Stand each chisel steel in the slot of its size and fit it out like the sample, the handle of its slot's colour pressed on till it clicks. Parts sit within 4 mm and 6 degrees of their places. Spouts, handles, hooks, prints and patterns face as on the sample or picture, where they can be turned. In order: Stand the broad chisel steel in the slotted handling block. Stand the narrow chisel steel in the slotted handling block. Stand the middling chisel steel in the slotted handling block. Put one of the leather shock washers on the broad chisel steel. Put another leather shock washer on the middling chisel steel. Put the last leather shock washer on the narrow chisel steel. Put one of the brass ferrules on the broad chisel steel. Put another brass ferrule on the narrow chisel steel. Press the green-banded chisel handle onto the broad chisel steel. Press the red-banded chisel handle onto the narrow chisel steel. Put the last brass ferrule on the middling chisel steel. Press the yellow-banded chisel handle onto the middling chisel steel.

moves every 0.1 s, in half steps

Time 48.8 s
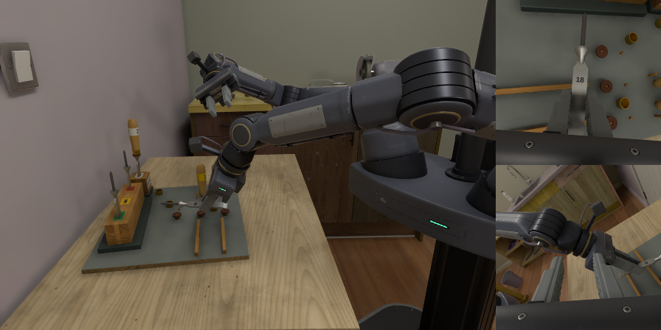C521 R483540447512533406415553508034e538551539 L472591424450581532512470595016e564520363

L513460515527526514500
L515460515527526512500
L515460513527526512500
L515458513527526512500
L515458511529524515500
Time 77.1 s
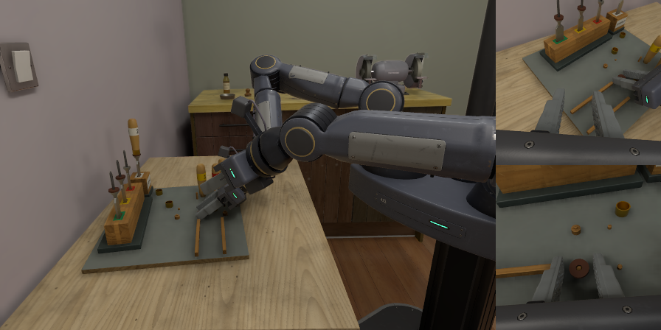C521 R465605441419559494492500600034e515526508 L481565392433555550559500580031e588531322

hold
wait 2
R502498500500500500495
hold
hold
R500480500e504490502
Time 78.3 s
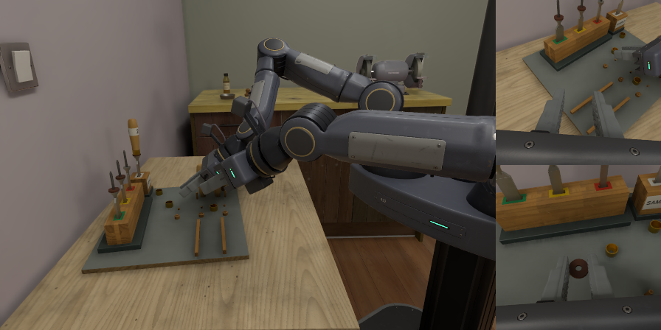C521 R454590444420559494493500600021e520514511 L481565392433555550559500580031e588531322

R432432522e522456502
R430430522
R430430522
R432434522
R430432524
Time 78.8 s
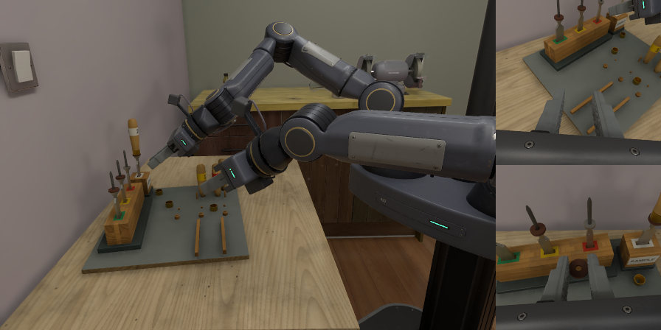C521 R434572450420559494492500600021e525503510 L481565392433555550559500580031e588531322

R434436522
R450448516
R467464511
R485482507
R498494502
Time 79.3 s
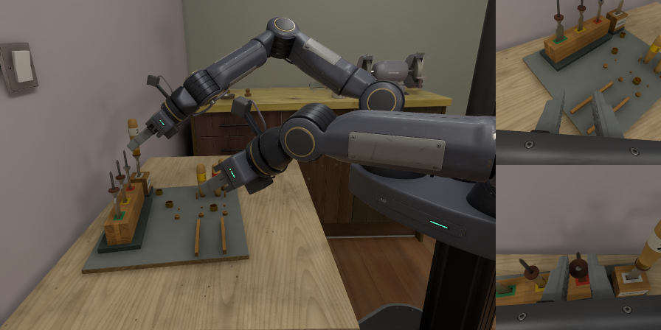C521 R424563454420559494492500600021e526500507 L481565392433555550559500580031e588531322

hold
hold
hold
R488498497
R472498496
R470506495
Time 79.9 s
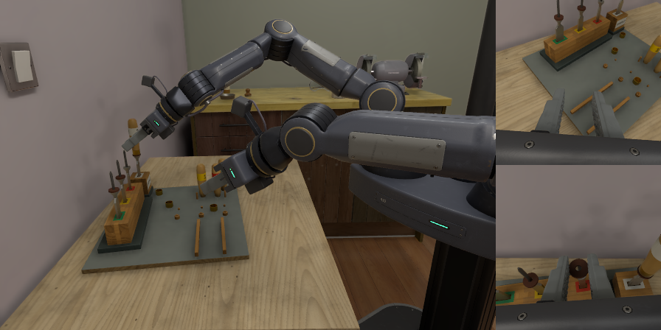C521 R420563453420559494493500600021e524502506 L481565392433555550559500580031e588531322

R476512498
R488516499
R498522500
R504530500
R504538500e488528503
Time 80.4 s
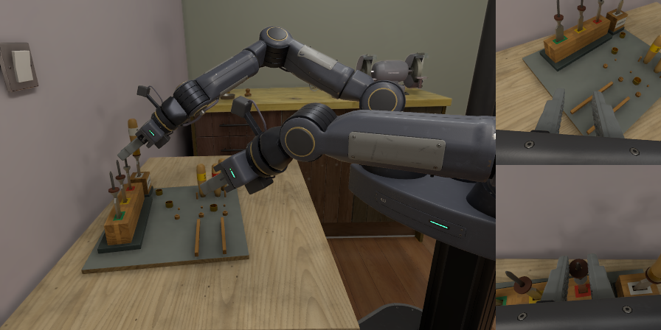C521 R417570453420559494492500600021e521506505 L481565392433555550559500580031e588531322

R504540500e488528503
R502532500e488524501
R502518498e492516499
hold
R504498498
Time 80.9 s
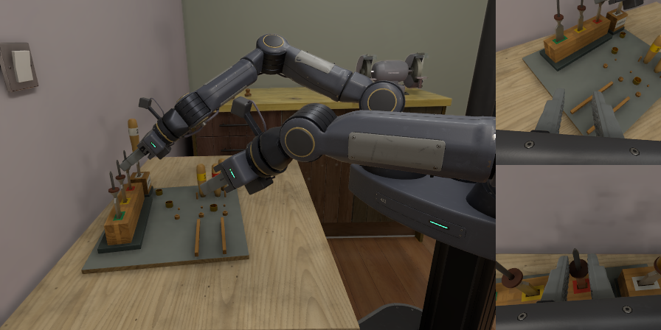C521 R417576453419559494492500600021e519511506 L481565392433555550559500580031e588531322

hold
hold
hold
R502498500500500500520
hold
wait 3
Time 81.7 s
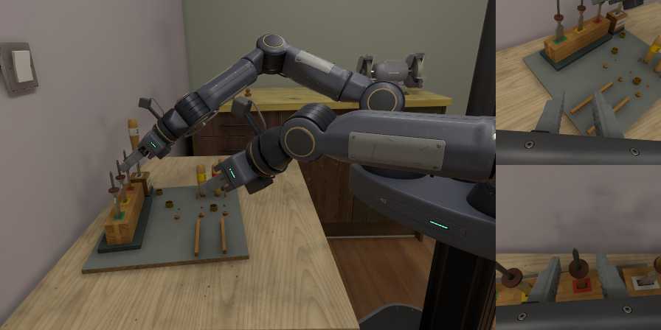C521 R417576453420559494492500600041e519511506 L481565392433555550559500580031e588531322

hold
R514496499
R530494501
R554496501500498500494
R580504499500496500500
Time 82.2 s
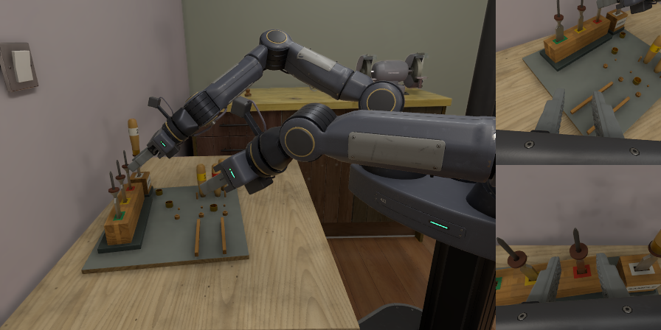C521 R425576453420559493491500600041e521508508 L481565392433555550559500580031e588531322

R597512494500494500500
R603518493500494498500
R603524491502494498500e521494530
R601530491502494498500
R599538491500494498500
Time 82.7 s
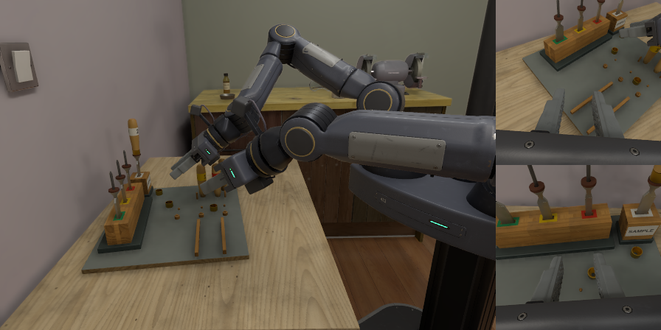C521 R452583451421560489486500599035e528505516 L481565392433555550559500580031e588531322

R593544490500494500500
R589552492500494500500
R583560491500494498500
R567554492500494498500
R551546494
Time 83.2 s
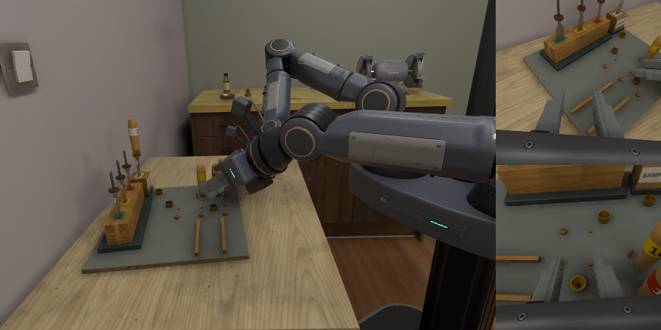C521 R472597449422561485481500598035e527514521 L481565392433555550559500580031e588531322

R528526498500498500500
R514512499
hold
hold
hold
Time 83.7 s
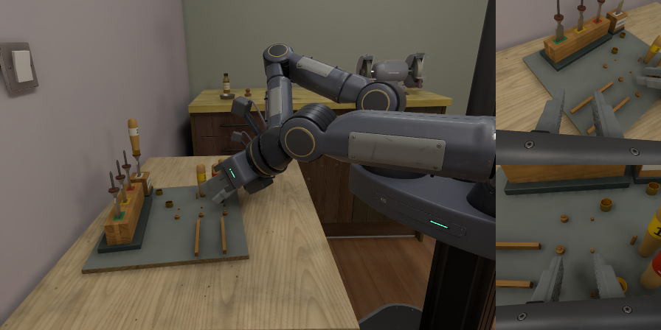C521 R475599449422561484480500598035e526518522 L481565392433555550559500580031e588531322

hold
R486486503500508500500
R467474507500516502500
R447460511500524504500
R432454516500532504500
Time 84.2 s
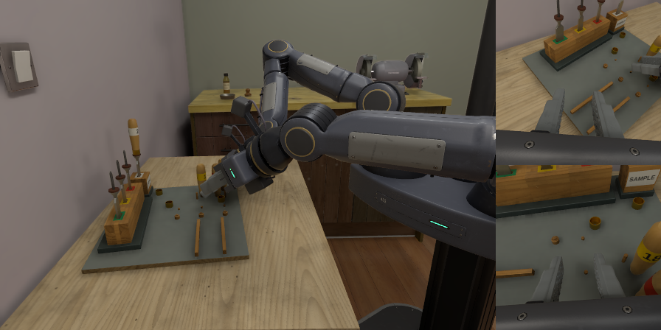C521 R466594451420559495493500600035e525515519 L481565392433555550559500580031e588531322

R422456517502536504500
R420472517501536506500
R426510518501536506500
R436544516500534504500e454574458
R455550512500528504500e461570462
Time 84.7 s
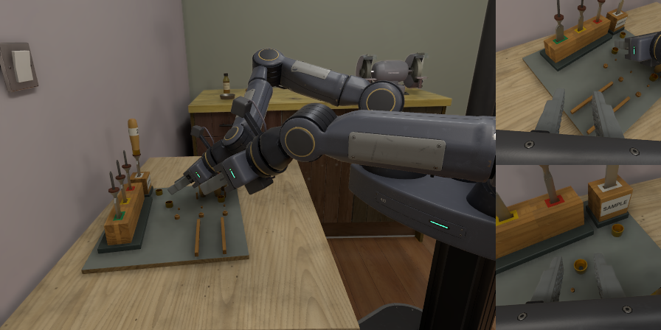C521 R446595456420557521525500597035e516521509 L481565392433555550559500580031e588531322

R471540510502520504500
R488520503502510504500
R498506500500504502500
hold
hold
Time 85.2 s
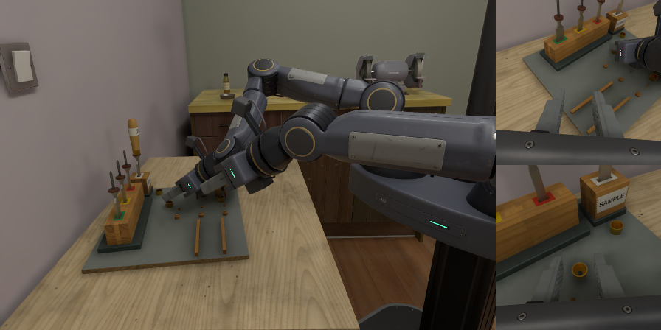C521 R443599456421555527532500595035e513528504 L481565392433555550559500580031e588531322

R498510502
R496520502
R496526502
R496524502
R498514502
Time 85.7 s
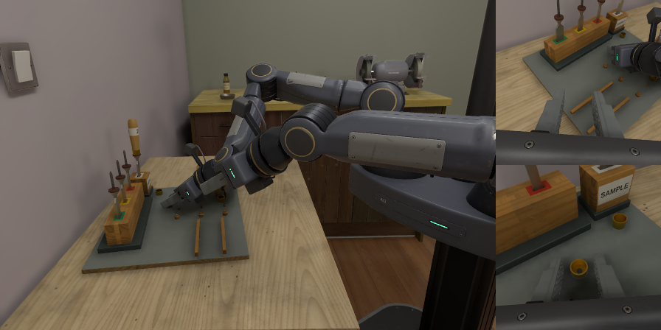C521 R442605457421555527532500595035e512531504 L481565392433555550559500580031e588531322

hold
hold
R502498500500500500479
hold
hold
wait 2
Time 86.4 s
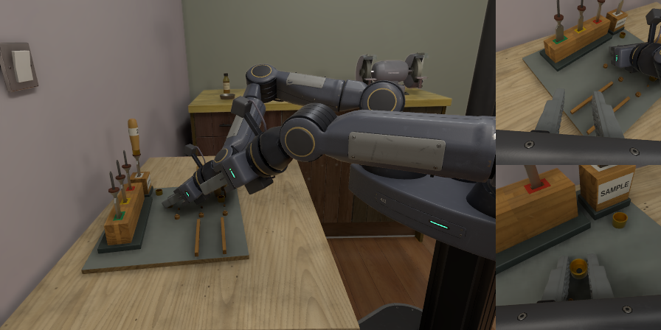C521 R442605457421555527532500595020e512532504 L481565392433555550559500580031e588531322

hold
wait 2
R503476494500498500490
R499452486500494500500
R492432459500486500500
R484422434500478500500
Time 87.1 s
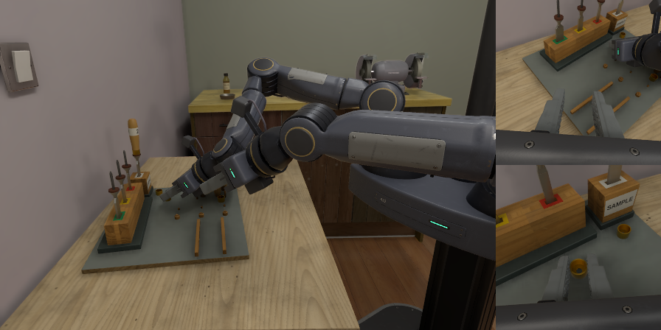C521 R441597453420555523527500596019e513526504 L481565392433555550559500580031e588531322

R479414418500474500500
R479414418500474500500
R479416416500474500500e500470474
R479416416500474502500
R481418418500474502500
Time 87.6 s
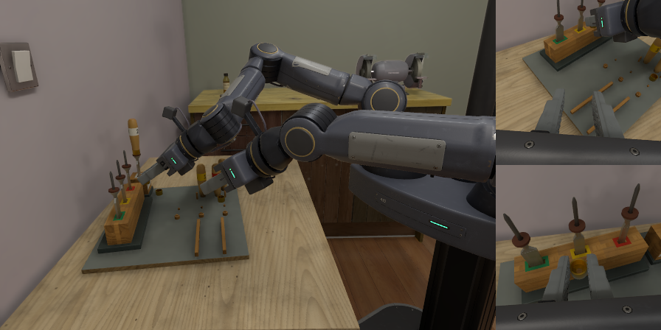C521 R435575431417555503504500600019e513516497 L481565392433555550559500580031e588531322

R483420422500474500500
R486432434498480500500
R492454455498486500500
R496476478500492502500
hold
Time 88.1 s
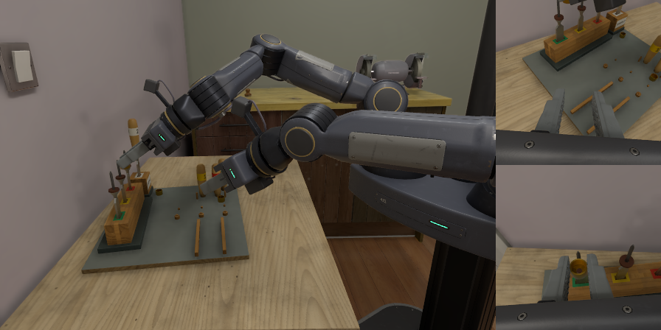C521 R431561416417555490488500599019e514511491 L481565392433555550559500580031e588531322

hold
hold
R488498499
R472498498
R466504495
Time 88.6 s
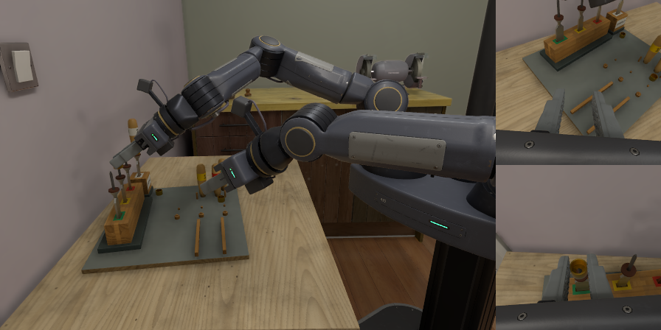C521 R427561416417555490488500599019e513512490 L481565392433555550559500580031e588531322

R470510495
R482516498
R496522500
R502528500
R504534500
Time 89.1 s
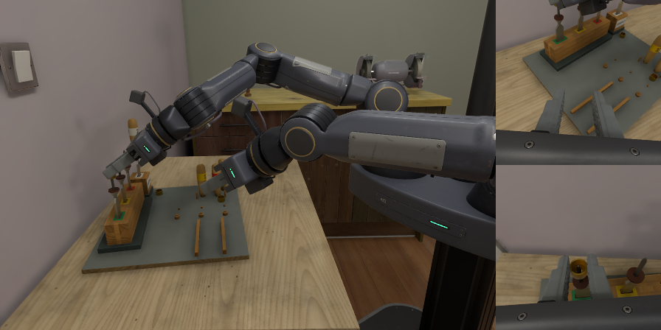C521 R423567416417555490488500599019e511516488 L481565392433555550559500580031e588531322

R504536500e490528497
R502532500
R502518500
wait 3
R502498500500500500516
hold
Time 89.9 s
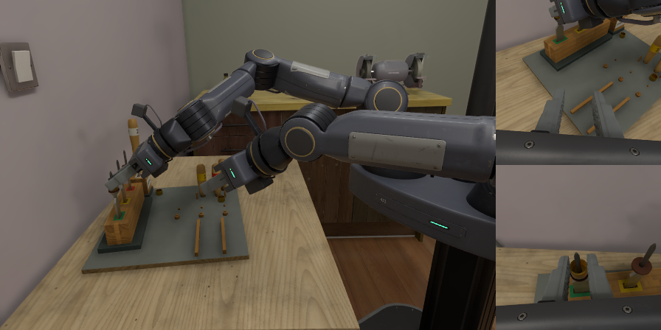C521 R423573416417555490488500599019e510520488 L481565392433555550559500580031e588531322

hold
hold
hold
hold
hold
hold
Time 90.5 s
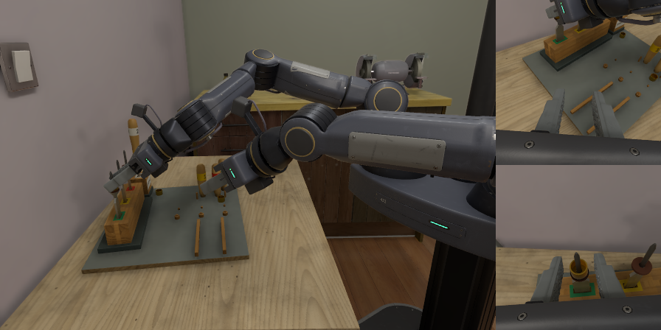C521 R423573416417555490488500599035e509520488 L481565392433555550559500580031e588531322

Re496516502
Re491540509
Re489558513
R502498500e491564513
Re491568507
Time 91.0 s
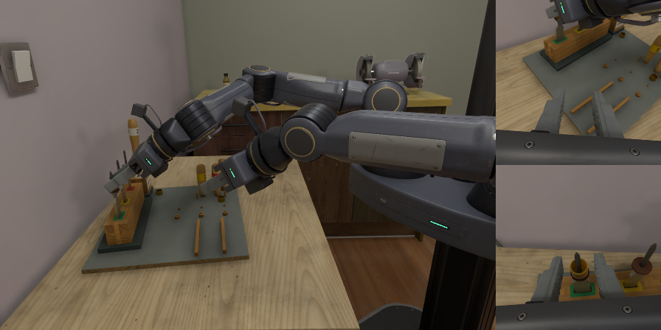C521 R423573416417555490488500599035e508530491 L481565392433555550559500580031e588531322

Re494564503
Re496564502
Re498548500
hold
hold
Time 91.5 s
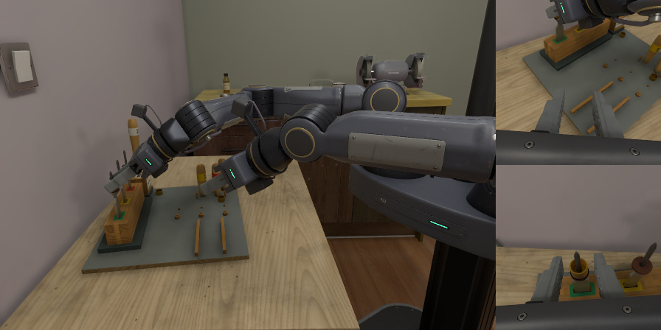C521 R423573416417555489487500599035e507543492 L481565392433555550559500580031e588531322

hold
hold
R524496506
R541496516500498500494
R538500546500494498500
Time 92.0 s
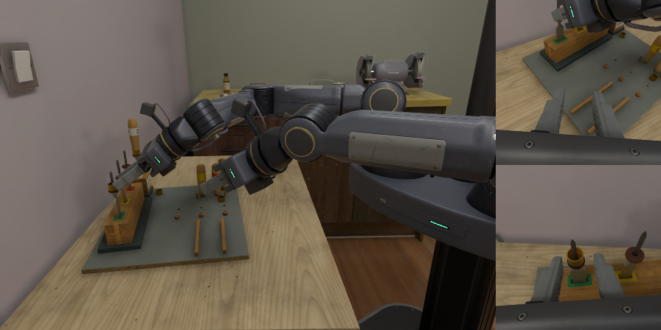C521 R428573418417555488486500599035e508543495 L481565392433555550559500580031e588531322

R525508577500492496500
R514516598500490496500
R507518605502488496500e548504597
R503520607502486496500
R503518607500488498500
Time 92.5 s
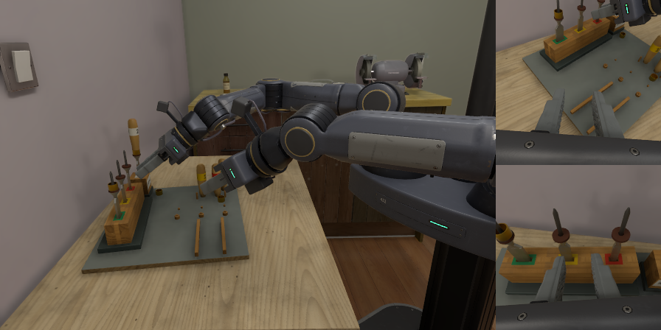C521 R430577444421558481476500597029e519542519 L481565392433555550559500580031e588531322

R505518605500488498500
R505520605500488496500e557494565
R503530605500488496500e557500559
R504542595500488498500e548506546 Le500502500
R503560579502488498500e539516534
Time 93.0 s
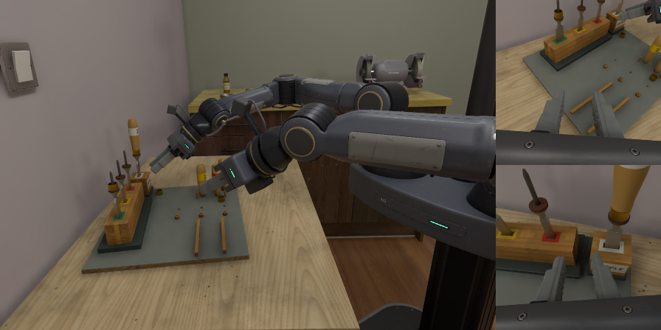C521 R431586471425560473466500594029e534541536 L481565392433555550559500580031e588531322

R505572559502490496500e524528520
R503564530500492498500
R503550510500494498500
R504526500
hold
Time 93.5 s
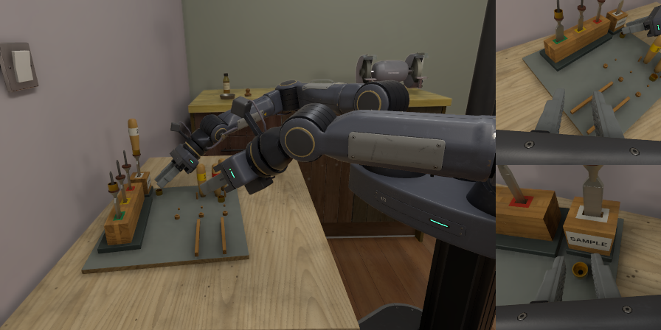C521 R431599477428562469461500592029e537547539 L481565392433555550559500580031e588531322

R502498500
hold
R502500498
R500508498
R498520498
R496526498
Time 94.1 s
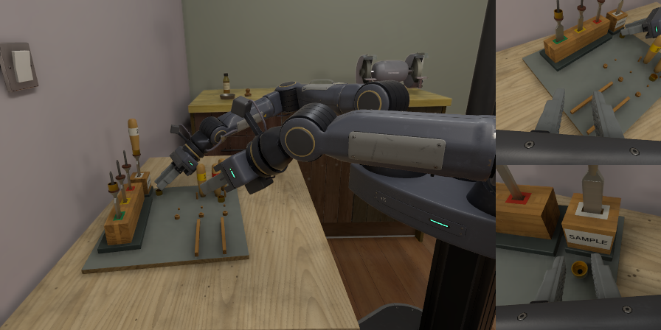C521 R431602477428562469461500592029e537549538 L481565392433555550559500580031e588531322

R496522496
R498512498
hold
hold
R502498498500500500484
hold
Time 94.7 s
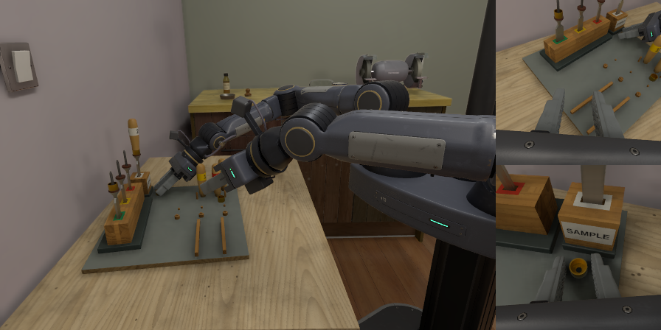C521 R430606476428562469461501592029e536551537 L481565392433555550559500580031e588531322

hold
hold
hold
hold
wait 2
R502480498500498502490
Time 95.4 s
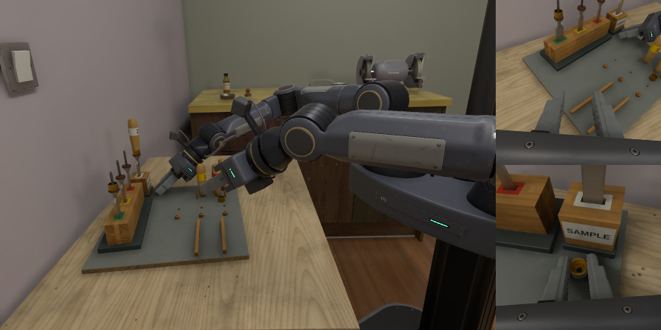C521 R430605476428562469461501592019e536551537 L481565392433555550559500580031e588531322

R502462498
R501444492500498500500e496470500
R499434484500496500500e494464497
R496422472500494500500e487460489 Le498502502
R492412459500492500500e483456484
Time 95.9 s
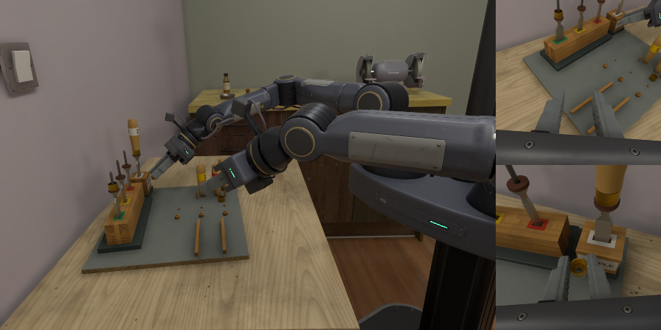C521 R429589472429561466457500590019e535542537 L481565392433555550559500580031e588531322

R490408451500492500500e476456476
R488406449502492500500e474458472
R488406449500492500500
R490410451500492500500
R493428461500494502500
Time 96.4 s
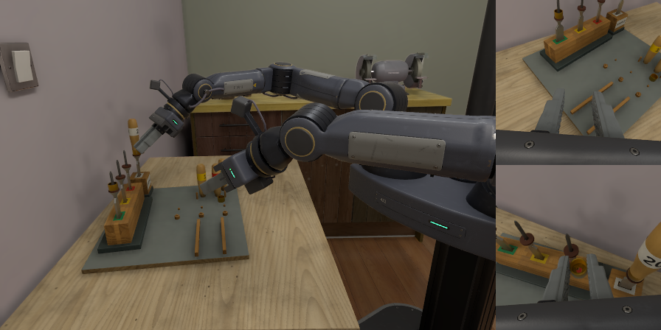C521 R425565459432562461450500587019e529531530 L481565392433555550559500580031e588531322

R496448472500496502500
R499474486
hold
R502498500
hold
R500498498
R489498491
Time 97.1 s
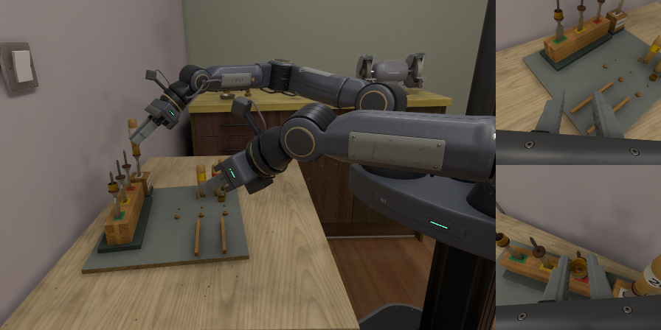C521 R424561456432561460450500586019e527528527 L481565392433555550559500580031e588531322

R477498484
R472502481
R475508484
R485514489
R496520496
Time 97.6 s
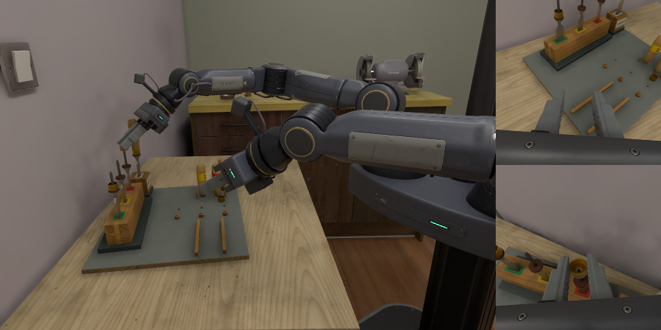C521 R418563452432561460449500586019e522531522 L481565392433555550559500580031e588531322

R502528500
R504536500
R504536498
R504530498e496526500
R502516500e498518500
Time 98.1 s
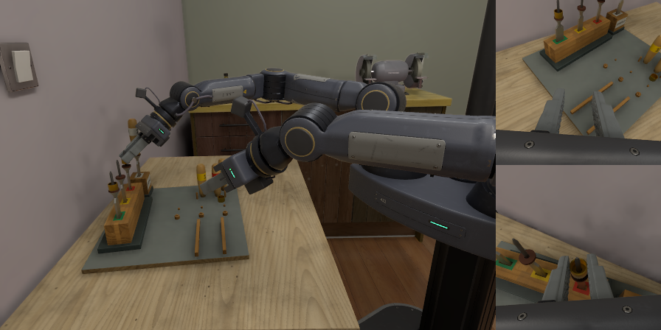C521 R418572452432561460450500586019e522536522 L481565392433555550559500580031e588531322

hold
R504498500
hold
R502498500500500500520
hold
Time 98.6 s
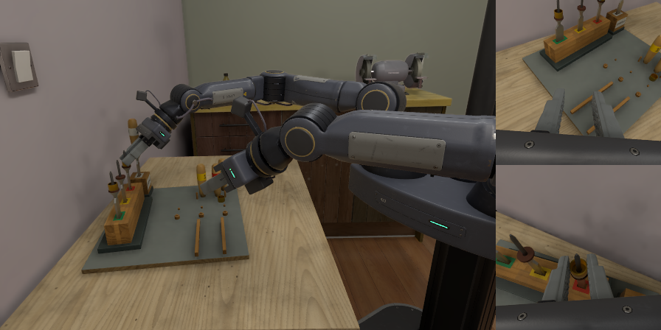C521 R418573453432561460450500586019e522536522 L481565392433555550559500580031e588531322

R502496498
hold
hold
hold
R506498501
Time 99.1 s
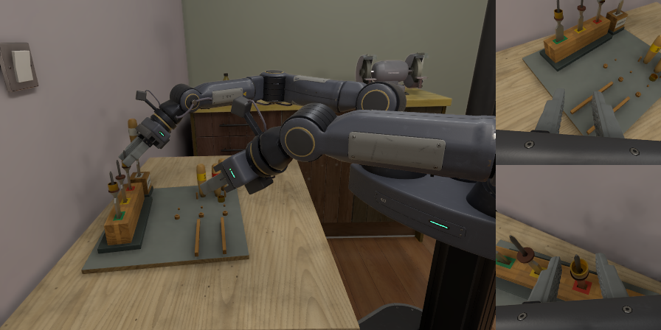C521 R418573452432561460450500586039e521536522 L481565392433555550559500580031e588531322

R521496510500498500500
R540494522500496500507
R567492536500488500500
R588494546500480500500
R600496553500476500500e576518573
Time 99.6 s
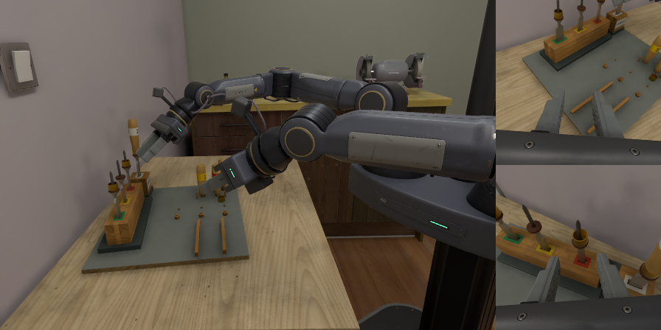C521 R430572459435561455443500582046e531535533 L481565392433555550559500580031e588531322

R604498553500474500500e578530567
R602498551500472500500e583538561
R600498551500472500500
R602498551500474498500
R602502551500474498500
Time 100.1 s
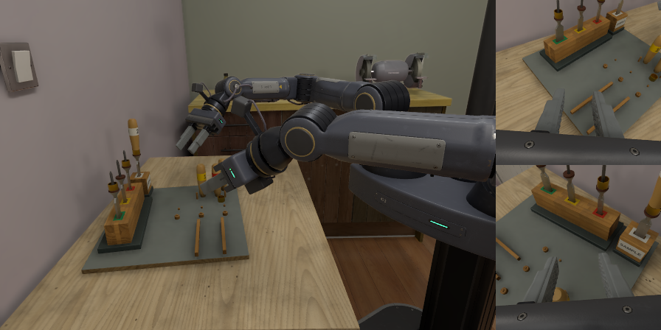C521 R457572474447562441425500567046e554543549 L481565392433555550559500580031e588531322

R600508551500472500500
R598520551500472500500
R588542544500474500500
R569562532500474500500
R541564518500480498500
